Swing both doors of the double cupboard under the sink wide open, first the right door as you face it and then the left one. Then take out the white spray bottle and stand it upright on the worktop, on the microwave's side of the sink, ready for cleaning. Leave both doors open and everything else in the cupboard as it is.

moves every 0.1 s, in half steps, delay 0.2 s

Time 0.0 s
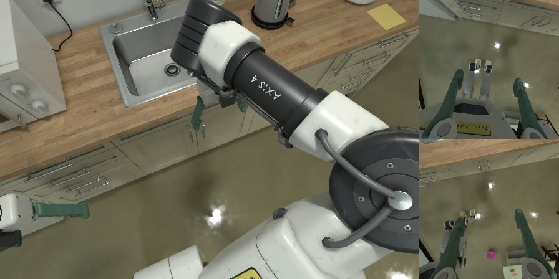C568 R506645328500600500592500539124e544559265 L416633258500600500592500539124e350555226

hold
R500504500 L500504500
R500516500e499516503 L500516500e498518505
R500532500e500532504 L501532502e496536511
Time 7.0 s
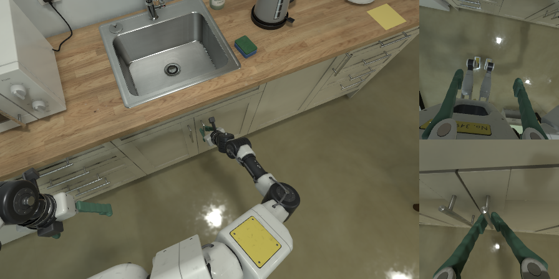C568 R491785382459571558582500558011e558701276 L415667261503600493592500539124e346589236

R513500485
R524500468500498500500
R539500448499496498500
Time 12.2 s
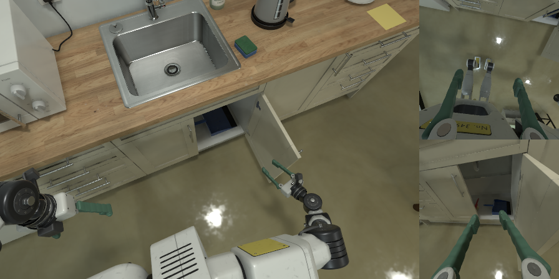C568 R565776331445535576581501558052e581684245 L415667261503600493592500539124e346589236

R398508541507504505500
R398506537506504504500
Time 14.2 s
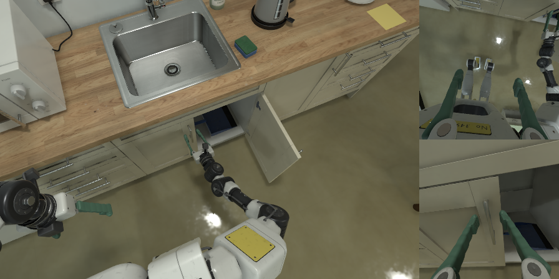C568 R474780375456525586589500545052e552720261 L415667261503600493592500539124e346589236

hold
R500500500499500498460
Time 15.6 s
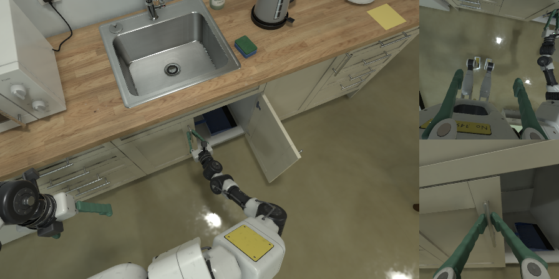C568 R474780375457525586589500545010e553719261 L415667261503600493592500539124e346589236

R516508419504504503500
R516508401504504503500
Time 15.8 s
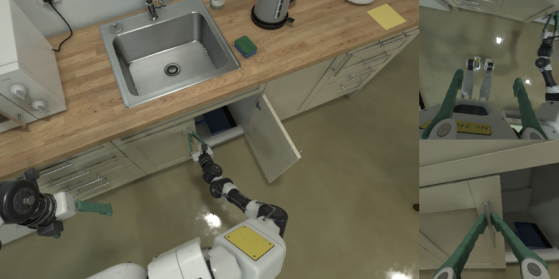C568 R476780370458524588590500543010e554719258 L415667261503600493592500539124e346589236

R510508393503504501500
R504508394503504501500e517502447
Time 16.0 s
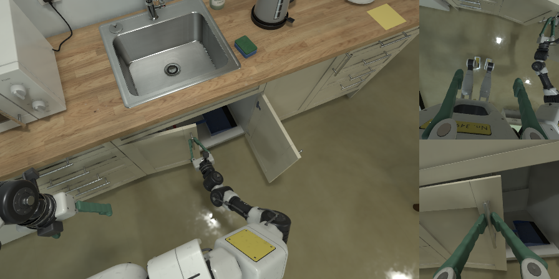C568 R477780359460522589591501541009e557720252 L415667260503600493592500539124e346589236

R498508396503506501500e508508449
R490508398502506499500
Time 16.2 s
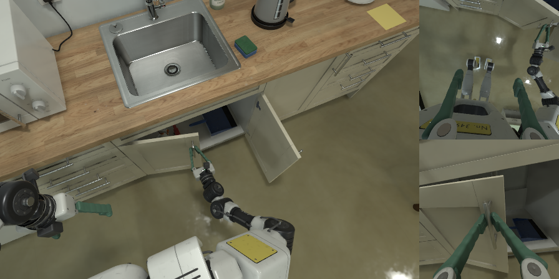C568 R478780348462520590592501539009e559720246 L415667260503600493592500539124e346589236

R485508396500506500500
R479506397500504500500
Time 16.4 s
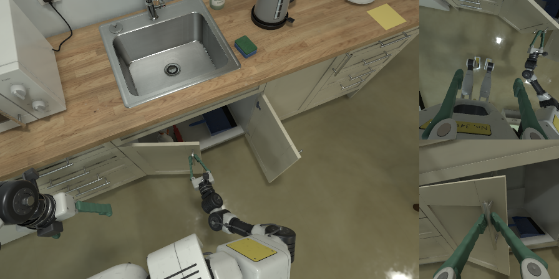C568 R477780337464519591593500536009e559721240 L415667261503600493592500539124e346590236

R472506398500504500500
R467506400500504500500
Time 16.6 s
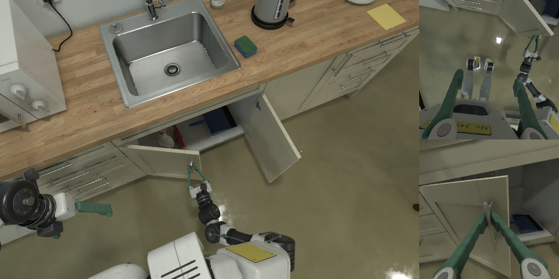C568 R474780326465519592594501535008e558724234 L415667260503600493592500539124e346589236

R461506401499504498500
R454506407e467528441
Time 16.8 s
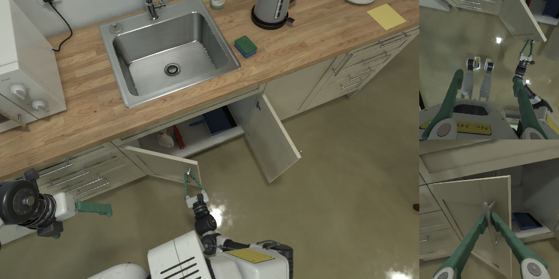C568 R471780315467518593594501533007e556727227 L415667261503600493592500539124e346589236

R452504407496504497500e462528441
R446504408e458526441
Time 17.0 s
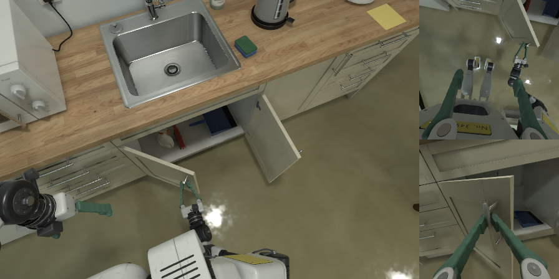C568 R465780306468518593595500532005e552730220 L415667261503600493592500539124e346589236

R441504411497502499500e450526440
R435504416e447524441
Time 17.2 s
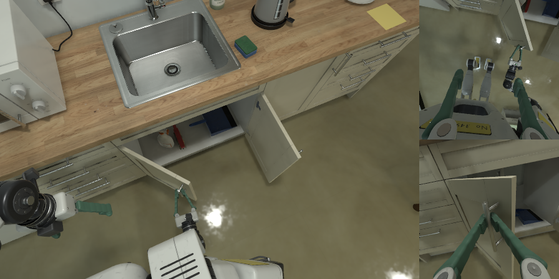C568 R459780297469519593595500531004e547733214 L415667261503600493592500539124e346589236

R429504419496498497500e446522444
R425504423494498496500e444520449
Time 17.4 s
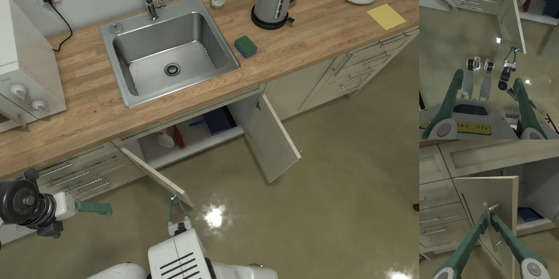C568 R452780289470519594595501530004e541736207 L415667261503600493592500539124e346589236

R422502427495498498500
R416502432495496498500
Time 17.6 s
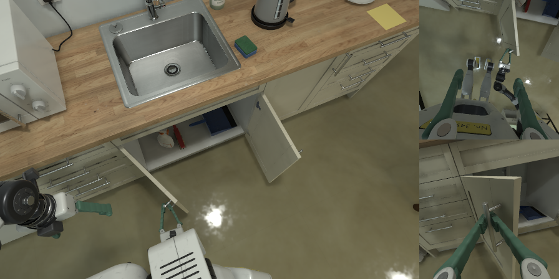C568 R443780281470520593595500530003e534739202 L415667261503600493592500539124e346589236

R413502436495494498500
R417502445495492498500e442512473
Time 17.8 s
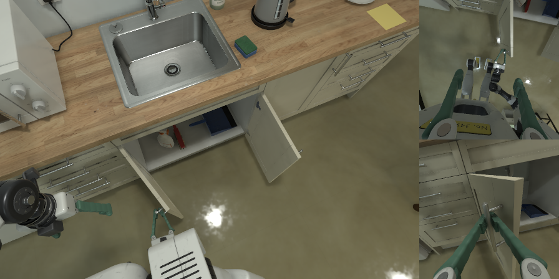C568 R434780275470521593595500531003e526741197 L415667261503600493592500539124e346589236

R426502454495492498500e450510480
R444502463495494498500e463504484
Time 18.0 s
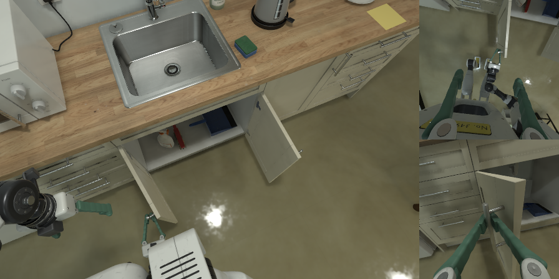C568 R425780271469522592595500532002e519743194 L415667261503600493592500539124e346589236

R460500468495494498518
R480500477
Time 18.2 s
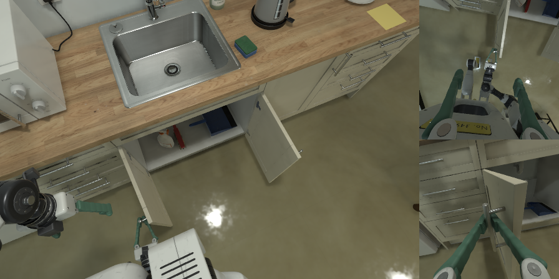C568 R419780268468523592594500533002e514744193 L415667261503600493592500539124e346589236

hold
R500500482498498501500
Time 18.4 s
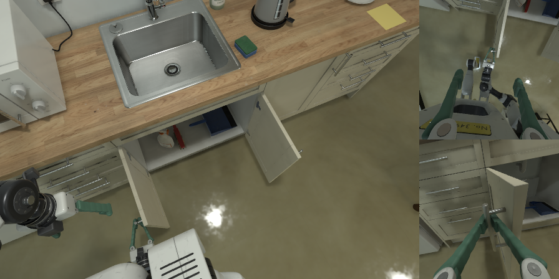C568 R416780267467524591594500534003e512744192 L415667261503600493592500539124e346589236

hold
hold
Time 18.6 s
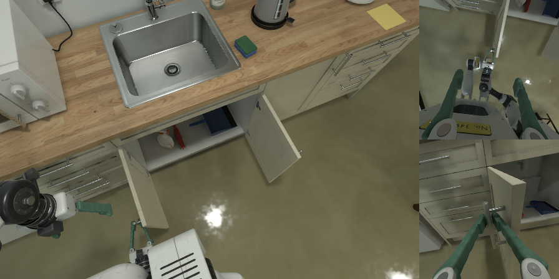C568 R416780265466524591594500535024e513744191 L415667260503600493592500539124e346589236

hold
hold
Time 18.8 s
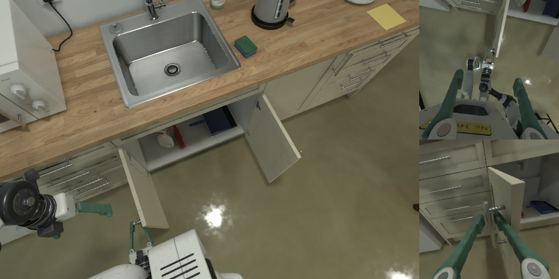C568 R416780265466524591594500535024e513744191 L415667261503600493592500539124e346589236

hold
R508496485e506490477
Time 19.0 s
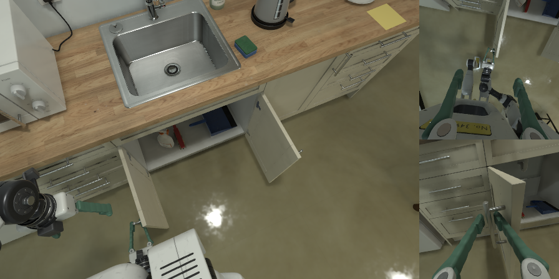C568 R416780265466524591594500535024e513744192 L415667261503600493592500539124e346589236

R515494468499498498500e517480458
R517490454499488498500
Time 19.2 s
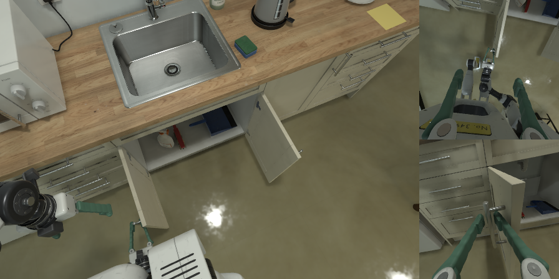C568 R417780264466525591594500535024e513743190 L415667261503600493592500539124e346589236

R516486450500476500500
R516490456501468502500
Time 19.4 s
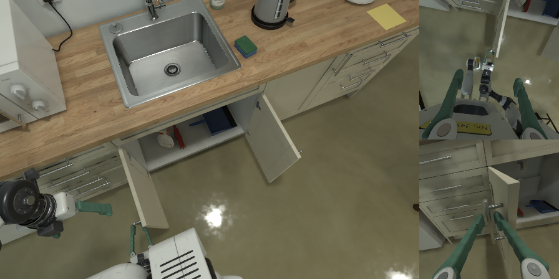C568 R418779259463525589592500538024e518740186 L415667261503600493592500539124e346589236

R518496464501466502500
R532502471500468500500
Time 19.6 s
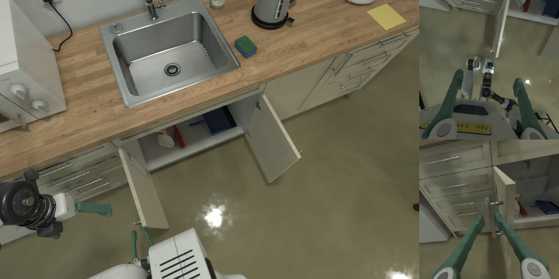C568 R420777254453525584587500549024e527738190 L415667261503600493592500539124e346589236

R549506476500472500500
R567512492501480502500
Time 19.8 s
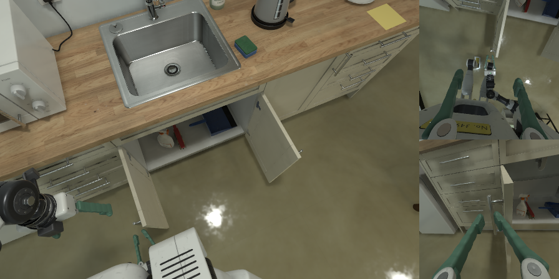C568 R423777251443526578581500559024e538735195 L415667261503600493592500539124e346589236

R577516511504488503500
R575516539504490503500e566462566
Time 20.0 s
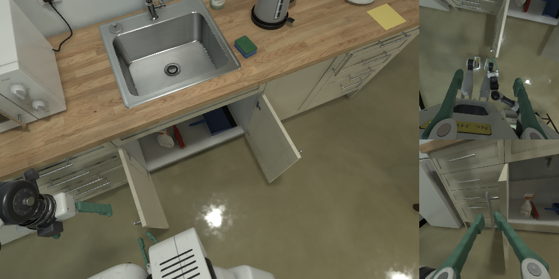C568 R430779250437525573576500565024e547730201 L415667261503600493592500539124e346589236

R566514566503490501500e557466581
R541510589503490501500e540476583
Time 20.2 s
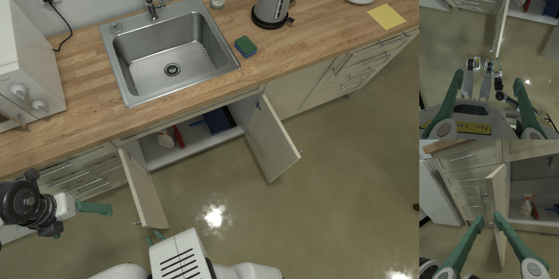C568 R439780253434524571573500568024e554726208 L415667261503600493592500539124e346589236

R516506601501492502500e523486578
R507504606501494502500e513488576
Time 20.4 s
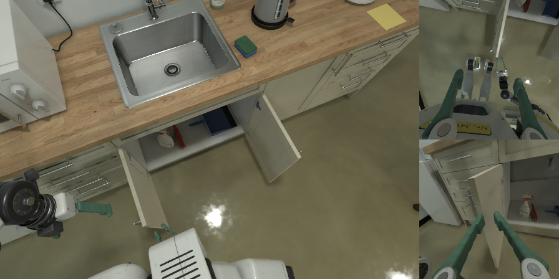C568 R444782263431523569571500571024e559723217 L415667261503600493592500539124e346590236

R512504606502492499500
R513504605502492499500
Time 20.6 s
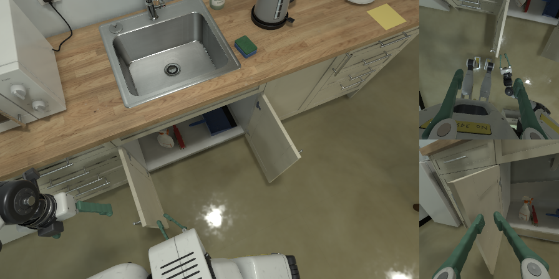C568 R444782274429522567569500573024e560722225 L415667261503600493592500539124e346589236

R512506606500492500540
R510504607499492498540
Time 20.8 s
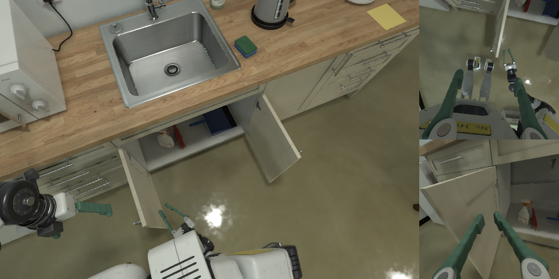C568 R446783286427521565567499575024e562720233 L415667261503600493592500539124e346589236

R510502607499494498540
R509500605499494498540
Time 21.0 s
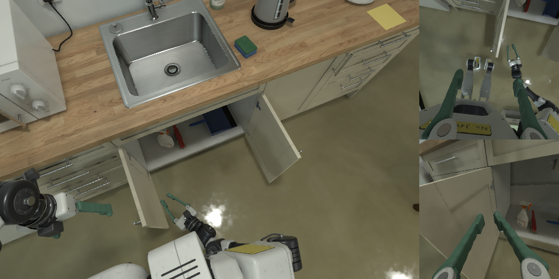C568 R446783297425522563564500577031e562718240 L415667261503600493592500539124e346589236

R509500605499494498531e497482562
R510498607498494496500
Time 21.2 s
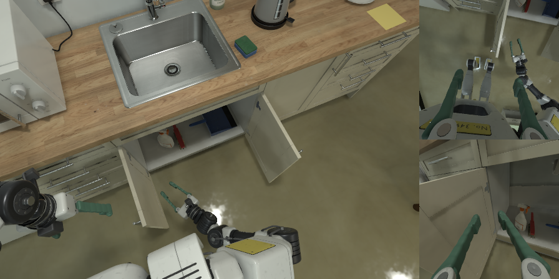C568 R447783309424522561563499578058e562717246 L415667261503600493592500539124e346589236

R510498607498494496500
R509496605498494496500
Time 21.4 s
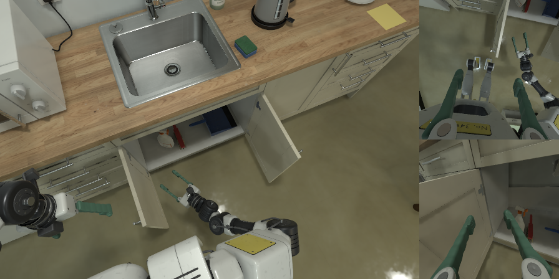C568 R448783320423523559561499579075e561715252 L415667261503600493592500539124e346589236

R509496605497494495500
R510496607497494495500
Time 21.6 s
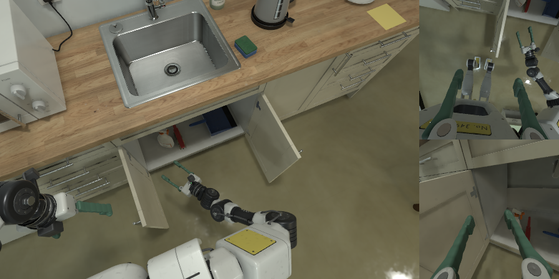C568 R449783332422523557559499581075e559714258 L415667261503600493592500539124e346589236

R509496605496496495500
R509494605496496495500
